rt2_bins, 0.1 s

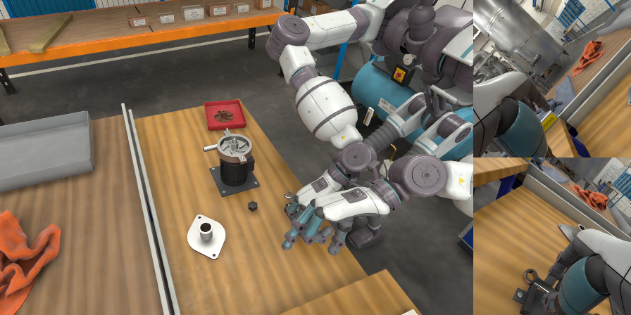R 665 288 757, 5 -4 -100, 100 -7 6, 10, tips 22 42 153, 29 72 154, 5 72 155. L 785 460 947, 43 16 -89, -90 20 -40, 69, tips 22 3 153, 22 -118 155, 9 -55 93. Base. Camera 1072 723 1528, -27 -68 -68, -93 36 2

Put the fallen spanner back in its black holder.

0 129 128 123 121 127 130 255 128 128 128 128 128 128 128 128 128 128 128 128 128 128 128 108 128 128 128 128 128 128 128 128 128 128 128 128
